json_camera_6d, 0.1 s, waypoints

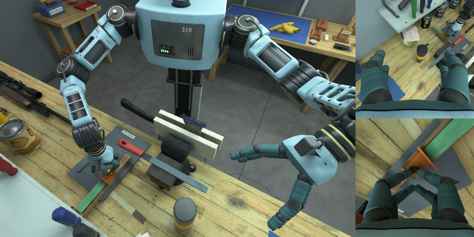R -272 190 739, 1 64 77, -97 20 -15, 8, tips 18 -12 128, 19 12 129, -19 6 127, -19 -6 127. L 153 130 365, -71 60 38, -31 -74 60, 112, tips 19 66 131, 19 -66 131, -19 -66 131, -19 66 131. Base. Camera 753, 0 -64 -77
{"right": {"position": [-0.272, 0.190, 0.739], "rotation": [0.249, 0.742, -0.622, -0.968, 0.195, -0.155], "gripper": 0.008, "thumb": [0.018, -0.012, 0.128], "index": [0.019, 0.012, 0.129], "middle": [-0.019, 0.006, 0.127], "ring": [-0.019, -0.006, 0.127]}, "left": {"position": [0.153, 0.130, 0.365], "rotation": [-0.639, -0.311, -0.704, -0.306, -0.736, 0.603], "gripper": 0.112, "thumb": [0.019, 0.066, 0.131], "index": [0.019, -0.066, 0.131], "middle": [-0.019, -0.066, 0.131], "ring": [-0.019, 0.066, 0.131]}, "base": [0.000, 0.000, 0.000]}

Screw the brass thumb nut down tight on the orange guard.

{"right": {"position": [-0.256, 0.194, 0.742], "rotation": [-0.518, 0.659, -0.546, -0.855, -0.397, 0.332], "gripper": 0.000, "thumb": [0.018, -0.012, 0.129], "index": [0.019, 0.009, 0.129], "middle": [-0.019, 0.010, 0.129], "ring": [-0.019, -0.010, 0.129]}, "left": {"position": [0.153, 0.132, 0.365], "rotation": [-0.636, -0.314, -0.705, -0.307, -0.735, 0.604], "gripper": 0.112, "thumb": [0.019, 0.066, 0.131], "index": [0.019, -0.066, 0.131], "middle": [-0.019, -0.066, 0.131], "ring": [-0.019, 0.066, 0.131]}, "base": [0.000, 0.000, 0.000]}
